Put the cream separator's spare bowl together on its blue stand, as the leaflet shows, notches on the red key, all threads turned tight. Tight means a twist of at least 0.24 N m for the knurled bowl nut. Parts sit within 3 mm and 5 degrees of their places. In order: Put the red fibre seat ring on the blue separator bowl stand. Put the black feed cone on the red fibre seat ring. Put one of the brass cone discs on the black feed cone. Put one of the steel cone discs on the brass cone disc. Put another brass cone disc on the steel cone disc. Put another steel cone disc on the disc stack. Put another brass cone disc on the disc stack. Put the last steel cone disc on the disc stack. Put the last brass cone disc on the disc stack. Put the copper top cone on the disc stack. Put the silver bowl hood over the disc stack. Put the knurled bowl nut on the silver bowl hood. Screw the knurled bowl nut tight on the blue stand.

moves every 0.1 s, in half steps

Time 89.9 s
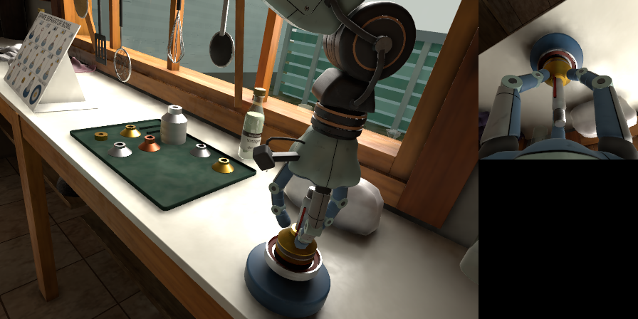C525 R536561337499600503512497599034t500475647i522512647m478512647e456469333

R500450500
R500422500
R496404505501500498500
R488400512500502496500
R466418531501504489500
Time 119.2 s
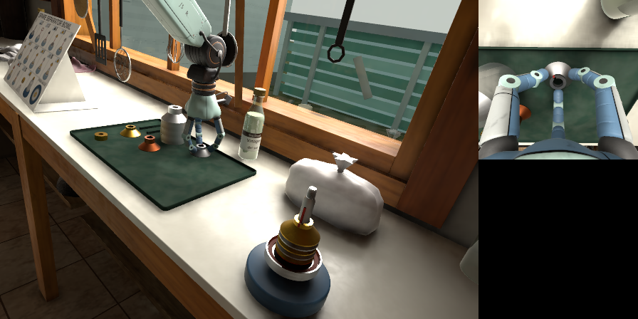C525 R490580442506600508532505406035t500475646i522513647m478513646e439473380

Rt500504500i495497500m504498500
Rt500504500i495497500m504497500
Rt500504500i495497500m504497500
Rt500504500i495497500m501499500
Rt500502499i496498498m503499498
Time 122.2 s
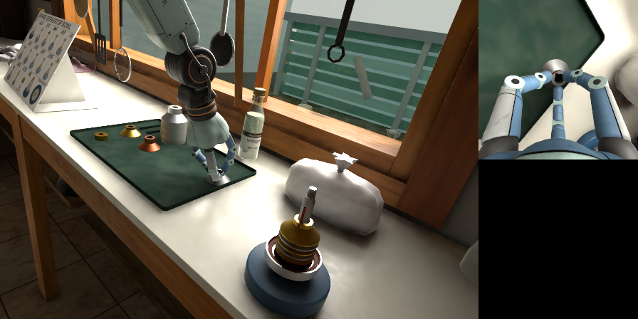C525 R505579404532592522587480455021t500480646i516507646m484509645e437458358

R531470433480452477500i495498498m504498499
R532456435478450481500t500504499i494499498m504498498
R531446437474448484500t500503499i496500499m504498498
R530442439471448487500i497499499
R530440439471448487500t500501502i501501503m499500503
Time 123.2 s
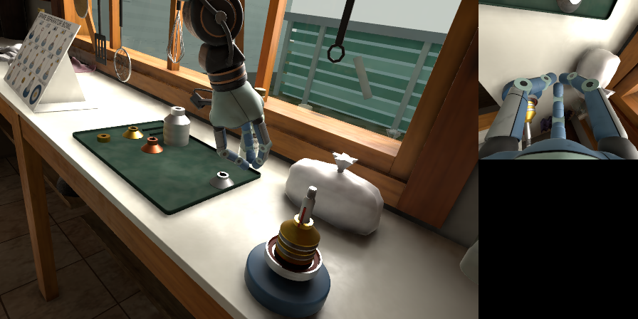C525 R518556377539591515583458537005t500489647i508505647m490506647e428449343

R500500500500500500500t500505500i495497500m506497500
R500490500502502501500t500488500i512507500m490506499
R499476502501506503500t500485499i517510499m484509499
R496470514504512506500t500484499
R489474530507522510500t500491500i509505500m491505500
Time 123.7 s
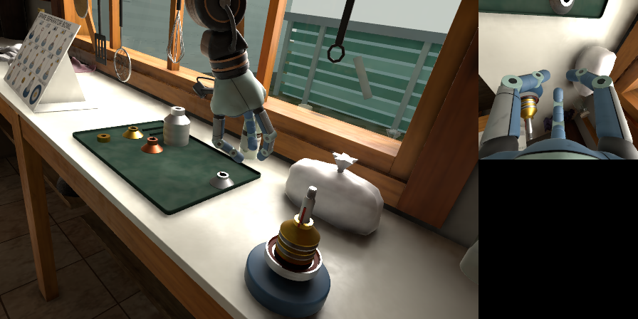C525 R517551378537592515587460530034t500475646i521512646m479512646e427448343

R484490550509534515500
R477512569512544523500
R475532574510548526500
R477542571506550529500
R479548561501546531500
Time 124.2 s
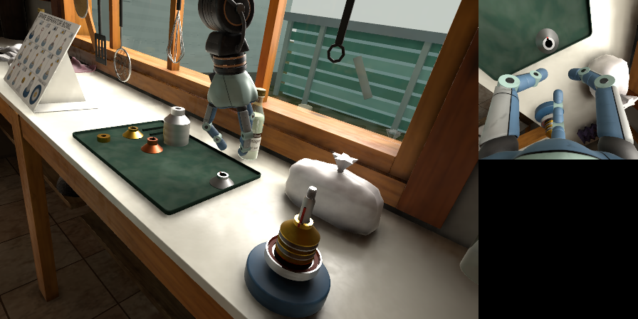C525 R511558396520598509597481488039t500472647i523513646m476514646e432453351

R483548552497542530500
R489546539495536526500
R492546527492532523500
R494542517493524515500
R497536507497512507500
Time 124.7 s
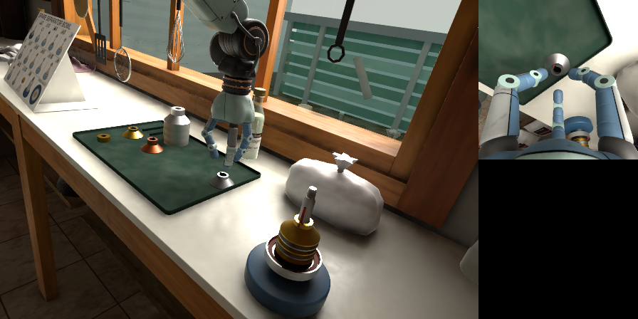C525 R508570404501600500592499460039t500472647i523513646m476514646e444465362

R499524502500504504500
R500514500
R500506500
hold
hold
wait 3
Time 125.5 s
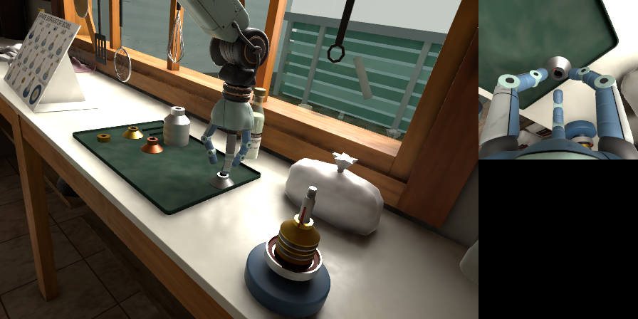C525 R507573404500600500591500460039t500472647i523513646m476514646e445467363

R499516497500502500500
R500530496501504498500
R500534496
R501528498500502500500
R500516500
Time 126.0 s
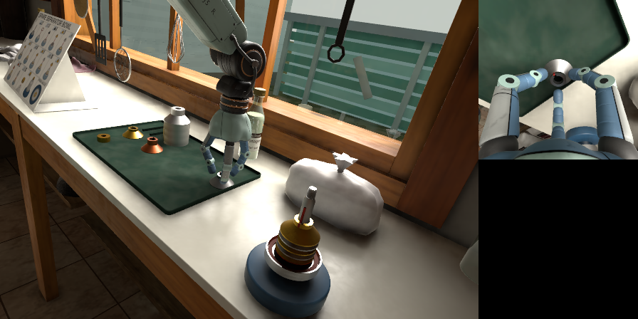C525 R507579404500600500591500458039t500472647i523513646m476514646e447469364

hold
hold
Rt500505500i496498500m504498500
hold
Rt500505500i496498500m504498500
Rt500505500i496498500m504498500
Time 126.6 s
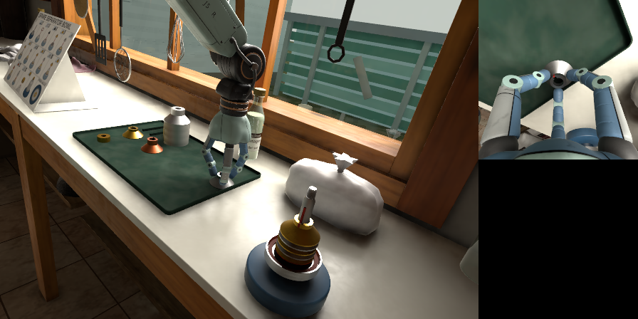C525 R507580404500600500591500457030t500477647i520512646m480512647e447470364

Rt500505500i496498500m504498500
Rt500505500i496498500m504498500
Rt500500499i500499500m504497500
Rt500502499i498498499m501499499
Rt500506498i494496497m505497497
Rt500507498i493496497m506497497
Rt500505498i494497497m505498498
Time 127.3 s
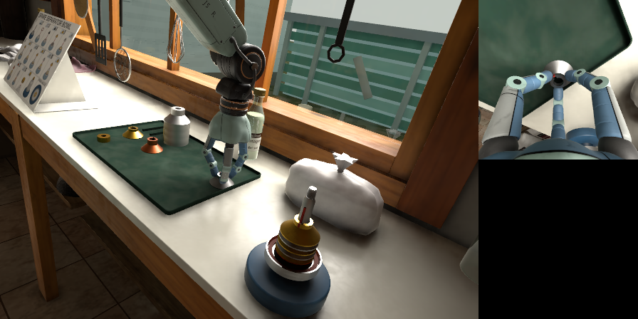C525 R507580404500600500591500457023t500481647i518510647m483510646e447469364

R500500500t500505498i494496497m505497498
R500498500i493496497
R500494500m506497498
R500488500i494496498
R500480500
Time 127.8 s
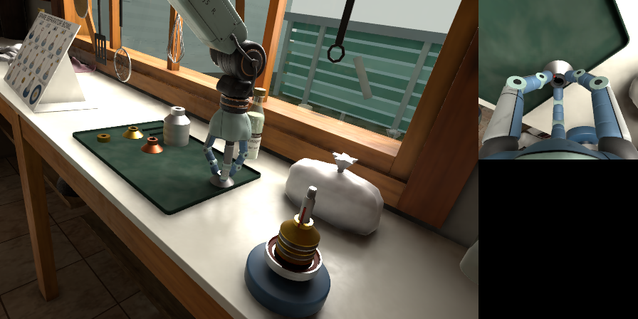C525 R507578404500600500591500457023t500481647i517510647m484510647e447469364

R502476501
R502476501
R500478500
R500488500
R500496500t500505498m506497497
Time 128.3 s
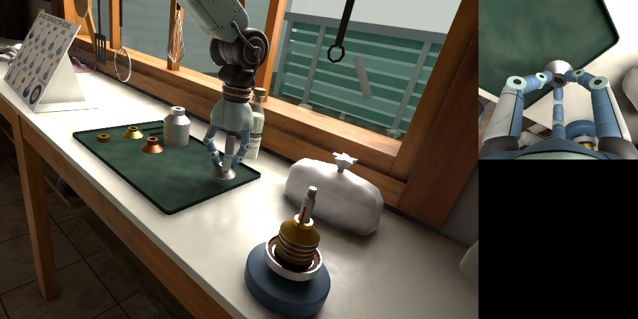C525 R507573404500600500591500457022t500481647i517510647m484510647e445467363

hold
Rt500506498i494496497m506496497
R500498500
R500484500500498500500
R502468496501494498500
R507450485503482493500
R511438472506468487500
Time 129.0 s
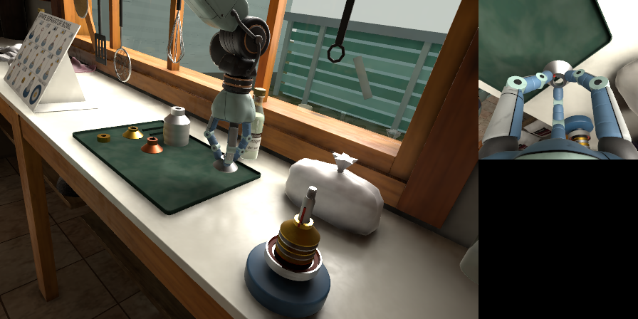C525 R508566403503600502593498464022t500481647i517510647m484509646e443463360

R517436457506456483500
R520442447504448477500
R522448442501446474500
R524452438499448473500
R527456435495448473500
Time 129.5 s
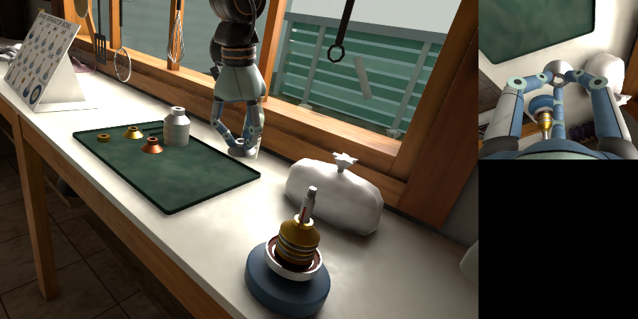C525 R514551388522597510597478509022t500481647i517510647m484509646e431452348

R528458434489448475500
R528458434485448480500i493496497
R529458432480446486500
R532462431477446496500
R534462430476446504500
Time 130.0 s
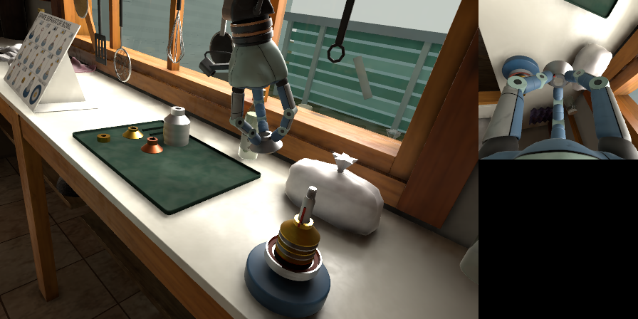C525 R522539370531595510575469558022t500481647i517510647m484509646e427448340

R534466430477446512500
R533472432479448517500
R533476432482448520500
R534478430484448521500
R533482434489452519500
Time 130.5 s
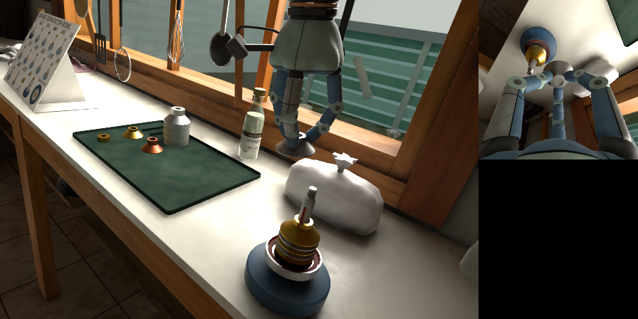C525 R531531350512599504539492592022t500481647i517510647m484509646e439455337

R528488438494456517500
R525506445496464514500
R520524456498474510500
R511530476498484504500
R503526493500494500500
